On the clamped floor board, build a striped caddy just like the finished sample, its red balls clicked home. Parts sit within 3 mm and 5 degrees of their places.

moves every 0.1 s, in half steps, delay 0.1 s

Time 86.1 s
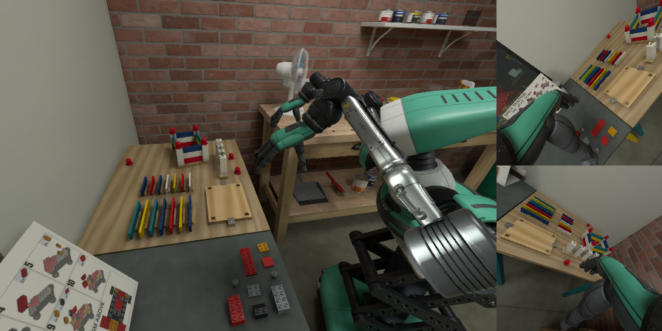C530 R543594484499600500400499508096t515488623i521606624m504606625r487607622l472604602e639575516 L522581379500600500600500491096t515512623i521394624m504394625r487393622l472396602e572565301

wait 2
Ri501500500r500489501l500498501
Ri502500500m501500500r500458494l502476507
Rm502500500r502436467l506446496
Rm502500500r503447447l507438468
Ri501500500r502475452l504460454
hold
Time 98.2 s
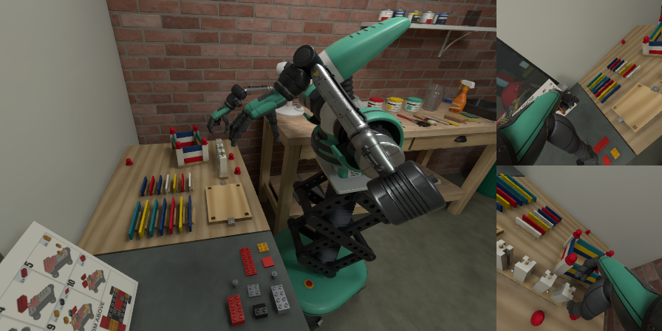C530 R464618524500600500402500478046t515515624i524577626m506577625r490540567l478539560e555576582 L508568388500600500600500505096t515512623i521394624m504394625r487393622l472396602e577566332

Rt500502500i500499500m501500500r500500499 L560516430498498498500
Rt500506500i500498500m500497500 L560516430
Rt500499500i500503500m500502500r500500501 L560518430
Rt500499500i500502500m500501500 L560518430
L560516430
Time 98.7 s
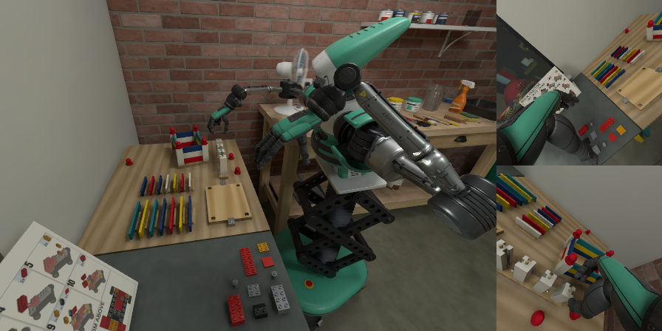C530 R464618524500600500402500478041t515519624i524575625m506575625r490540566l479539559e555576582 L523572370500600500600500506096t515512623i521394624m504394625r487393622l472396602e604570332

L560516430
L560518430e578534538
R500500500 L560518430
L558518430
L558518432e544532537
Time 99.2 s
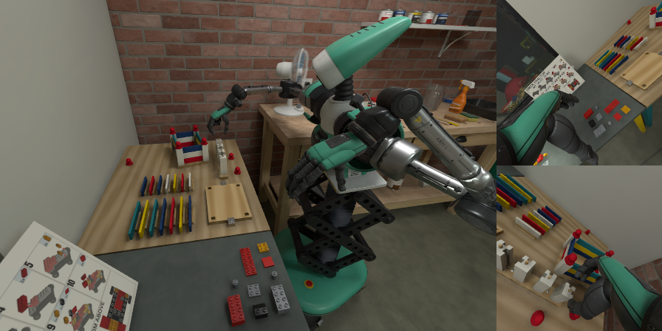C530 R464618524500600500402500478043t515518624i524576625m506576625r490540566l479539559e555576582 L539577351499600500600501506096t515512623i521394624m504394625r487393622l472396602e629578342

L557516434500500498500e530538529
L545512447e518526521
L531508462e515514515
L517504481
hold
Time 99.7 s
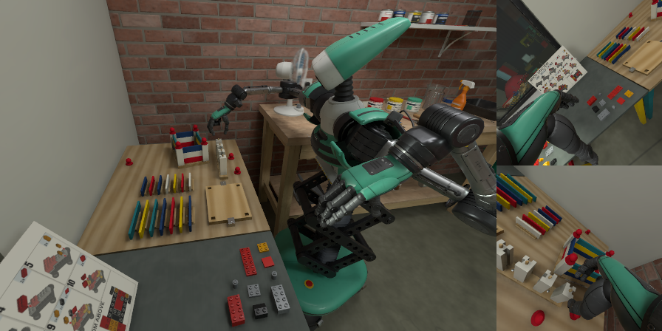C530 R464618524500600500402500478043t515518624i524576625m506576625r490540566l479539559e555576582 L551581337500600500600500506096t515512623i521394624m504394625r487393622l472396602e638586350

hold
hold
hold
hold
R498514502
R496528503500500502500
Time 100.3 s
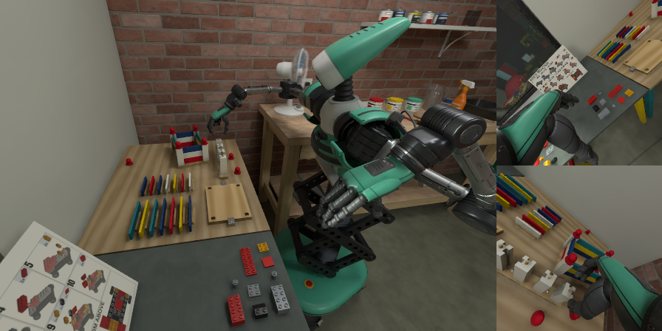C530 R464618524500600500402500478043t515518624i524576625m506576625r490540566l479539559e555576582 L551581337500600500600500506096t515512623i521394624m504394625r487393622l472396602e638586350

R496534503
R498532502
R498530500
R500530500
R502530500
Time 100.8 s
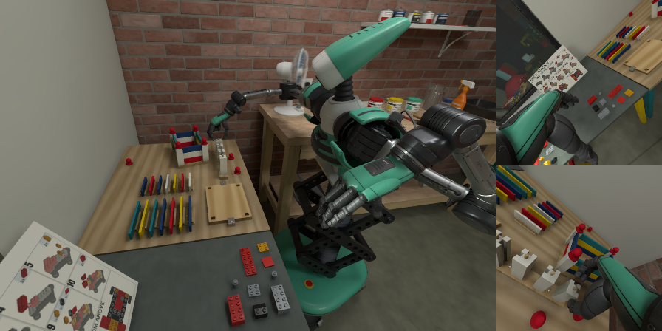C530 R463626525499600500402499479043t515518624i524576625m506576625r490540566l479539559e555578582 L551581337500600500600500506096t515512623i521394624m504394625r487393622l472396602e638586350

R502526500t500503500i500497500m500497500
R502516500t500505500i500495500m500495500
R500506500i500495500
Rt500504500i500495500m500495500
R500500500t500504500i500495500m500495500
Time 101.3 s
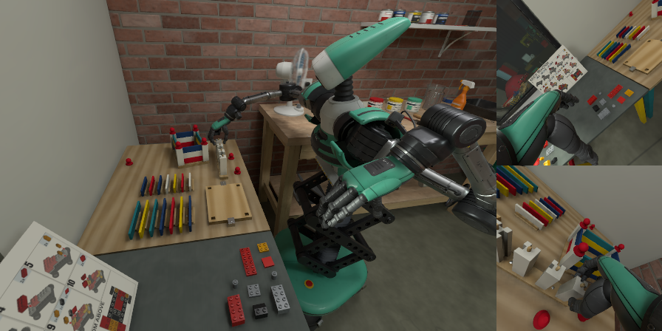C530 R463632525499600500402499478034t515522624i524572625m506572625r490540566l479539559e555579582 L551581337500600500600500506096t515512623i521394624m504394625r487393622l472396602e638586350

Ri500495500m500495500
Rt500504500i500495500m500495500
Rt500499500i500495500m500499500
Rt500503499i500499499m500499499
Rt501509498i499497499m500497499r500501498l500500499
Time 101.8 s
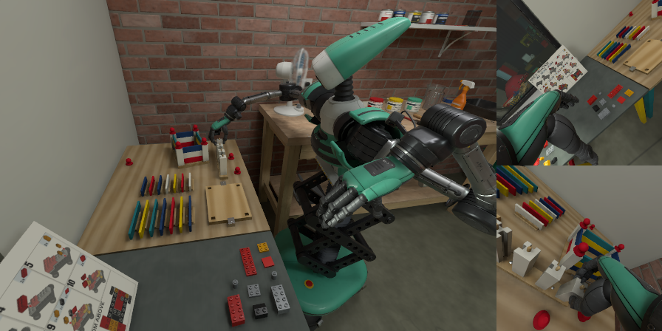C530 R463632525499600500402499478027t515524625i524566626m506567625r490540566l479539559e556579582 L551581337500600500600500506096t515512623i521394624m504394625r487393622l472396602e638586350

Rt501516496i499496498m500494498r500500497l500500497
Ri499494499l501500497
Ri499493498m499493498r500500497
R500494500t501513497r500500497l501501497
R500472500
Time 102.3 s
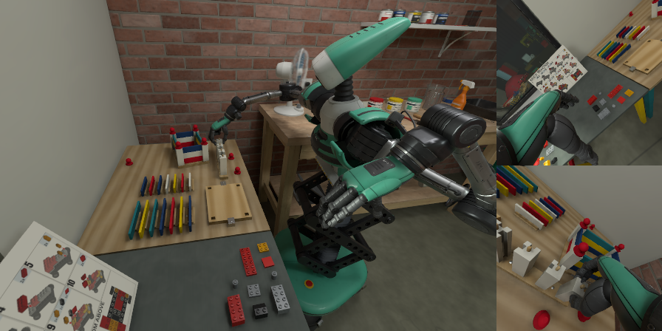C530 R463632525499600500402499478025t515526624i523567625m507567625r490540563l479539557e556579582 L551581337500600500600500506096t515512623i521394624m504394625r487393622l472396602e638586350

R500442500r500500497
R500412500r500501497l500500498
R498390498
R499380494e485472495
R503382483r500501498l500501498
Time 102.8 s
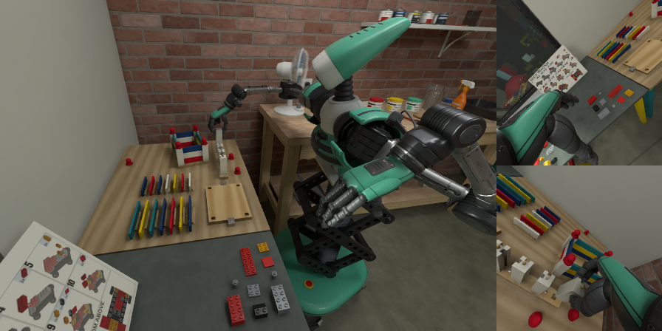C530 R463611524499600500402499479025t515526624i523566625m506566625r490540559l479540553e554574582 L551581337500600500600500506096t515512623i521394624m504394625r487393622l472396602e638586350

R515408450
R528446413
R535484392502500498500r499501499l500501499
R537512385
R539526383e441500458
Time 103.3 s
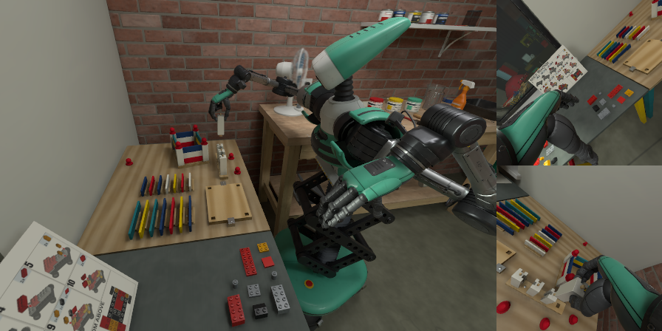C530 R470595505499600501402500479025t515526624i523566625m506566625r490542557l478541551e542572575 L551581337500600500600500506096t515512623i521394624m504394625r487393622l472396602e638586350

R539528383500498498500e437496449
R539526383500498498500
R539526383500500498500
R539526383500500498500
R539526383500500498500e439500412
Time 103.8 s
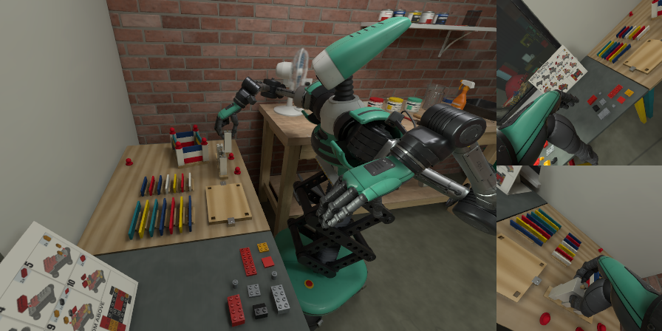C530 R480602476501600501402501478025t515526624i523566625m506566625r490542556l478542551e528572562 L551581337500600500600500506096t515512623i521394624m504394625r487393622l472396602e638586350

R539526385e443498403
R539524385e450502397
R539526383500500498500e459506390
R539526383t500513497m500493497r500501499e470504384
R540532387e480508384
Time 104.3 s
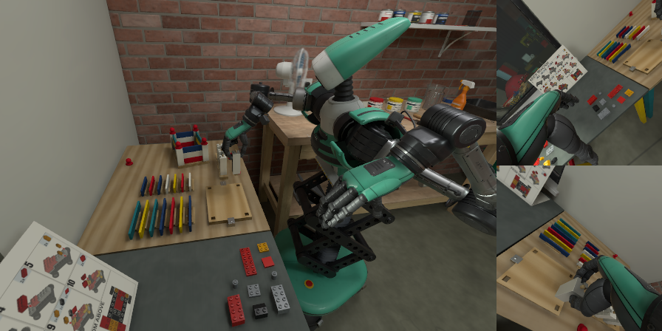C530 R490609444502600501402503478025t515526624i523566625m506566625r490542556l478542551e513573534 L551581337500600500600500506096t515512623i521394624m504394625r487393622l472396602e638586350

R538538391500498498500e489512390 L502500500
R532550402e498518403
R528560419
R520554443
R512540465
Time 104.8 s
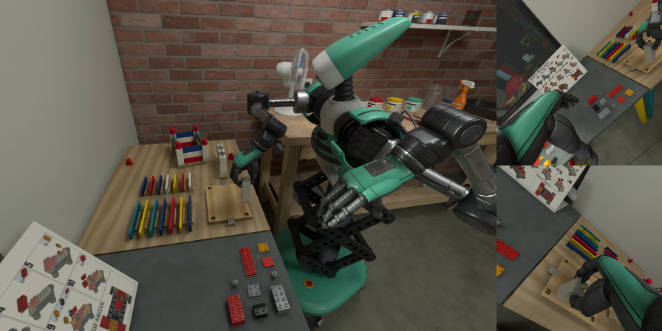C530 R501623415504600502403504478025t515526624i523566625m506566625r490543556l478542551e511578504 L551581337500600500600500506096t515512623i521394624m504394625r487393622l472396602e638586350

R505522485
hold
hold
hold
R500500500
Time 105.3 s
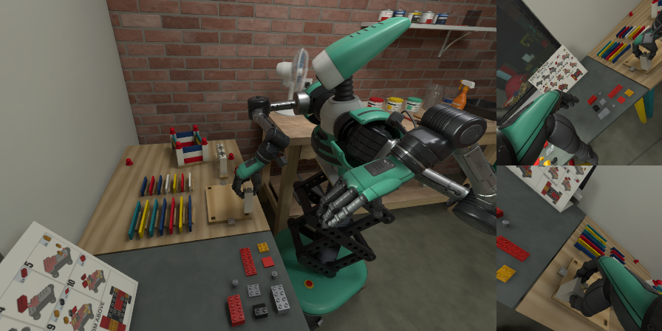C530 R502627412504600502403504478025t515526624i523566625m506566625r490543556l478542551e512579502 L551581337500600500600500506096t515512623i521394624m504394625r487393622l472396602e638586350

hold
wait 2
R500502502500502502500
R501506504501502504500
R501508504
R500510502500500502500
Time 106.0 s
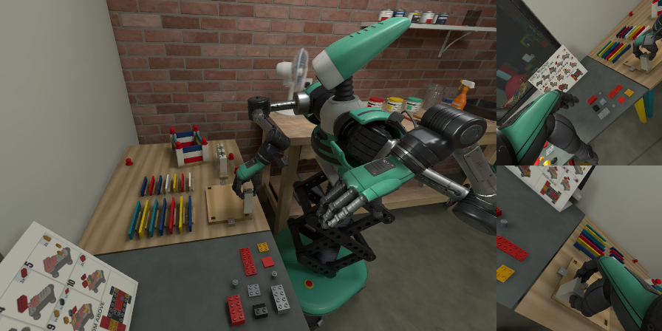C530 R502628412502600502402502479025t515526624i523566625m506566625r490543556l478542551e512580502 L551581337500600500600500506096t515512623i521394624m504394625r487393622l472396602e638586350

R500510500
R502510500
R500510500
R500508500
R500508500
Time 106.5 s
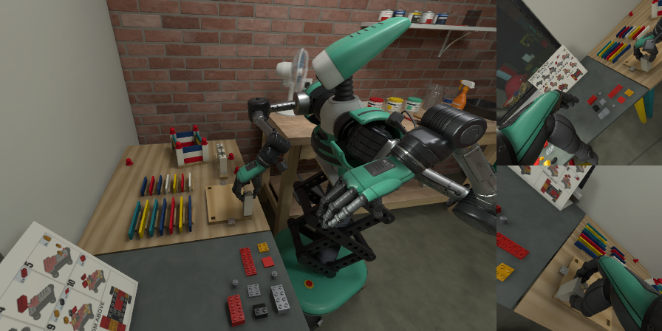C530 R502631412501600502402502479025t515526624i523566625m506566625r490543556l478542551e512581502 L551581337500600500600500506096t515512623i521394624m504394625r487393622l472396602e638586350

R500510500
R500508500
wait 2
Rt500507499i500497500m500497499
R500500502t501500500i500499500m500499500
Rt500499500i500501500m500501500
Rt500498500i500502500m500502500
Rt500498500i500503500m500503500
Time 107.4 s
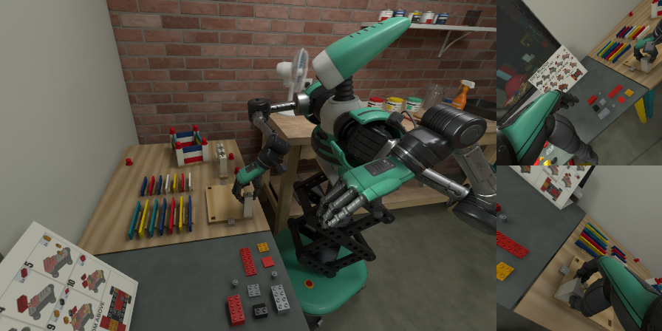C530 R502632412501600502402502479028t515524624i523567625m506567625r490543556l478542551e512582502 L551581337500600500600500506096t515512623i521394624m504394625r487393622l472396602e638586350

R500496500t500498500i500503500m500503500
R500474500t500494500i500507500m500507500r500499504l500499503
R498454509m500507500r500499503e497474505
R487450537i500505500r500498507l501498506e493470538
R475458570r500499504l500499503
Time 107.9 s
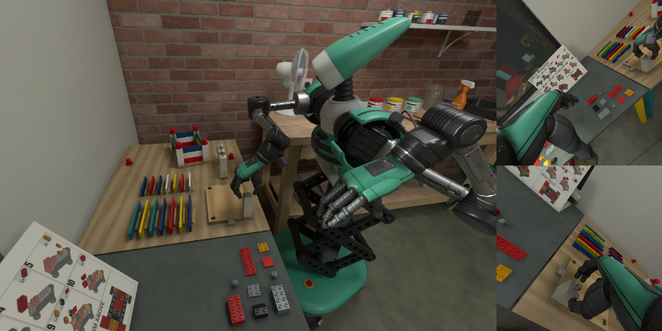C530 R500625415501600502402501479042t515518624i523575625m506576625r490541559l478540554e511578505 L551581336500600500600500506096t515512623i521394624m504394625r487393622l472396602e638586350

R463472596
R459486607500500500500r500500502l500500502
R460492609r500500502e513494612
R460492609500500502500r500500502e523492610
R460492609r500500502l501500502e533494608
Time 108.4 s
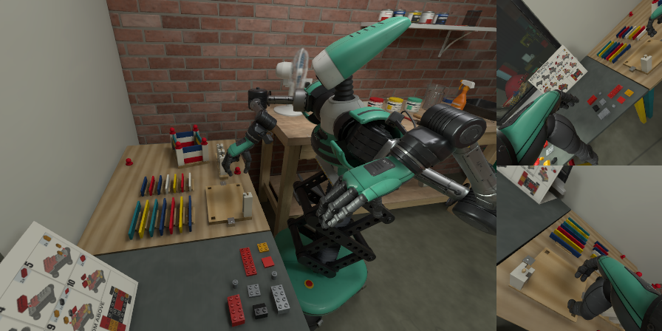C530 R491621441500600501402501478043t515517624i523576625m506576625r490541564l478540557e512576528 L551581337500600500600500506096t515512623i521394624m504394625r487393622l472396602e638586350

R460492609r500500502e540496602
R460494609500500500500e549498601
R460494609e556498593
R460492609e561496584
R461496607500500500500e561498574
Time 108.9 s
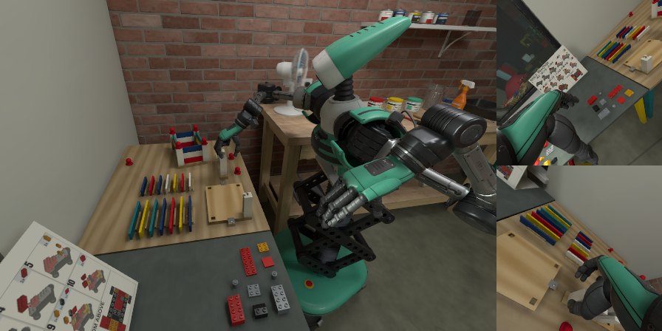C530 R478618473500600501402500478043t515517624i523576625m506576625r490541566l479540559e527575561 L551581337500600500600500506096t515512623i521394624m504394625r487393622l472396602e638586350

R462502601e559500562
R466510590500502502500e554502551
R474514568
R484514546
R492508524
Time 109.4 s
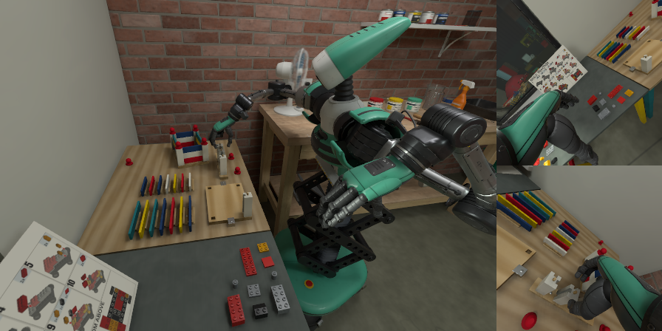C530 R470621494499600500402499479043t515517624i523576625m506576625r490541566l479540559e539576573 L551581337500600500600500506096t515512623i521394624m504394625r487393622l472396602e638586350

hold
hold
hold
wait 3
R500514500
R500530500
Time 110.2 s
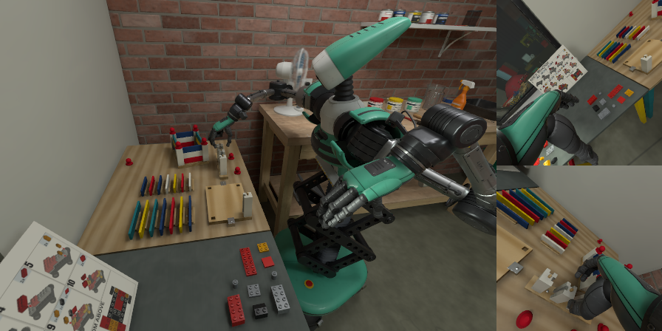C530 R470621495499600501402499479043t515517624i523576625m506576625r490541566l479540559e540576573 L551581337500600500600500506096t515512623i521394624m504394625r487393622l472396602e638586350

R502536500
R502532500
R502528500
R500524500t500503500i500498500m500498500
R500516500t500505500i500495500m500495500
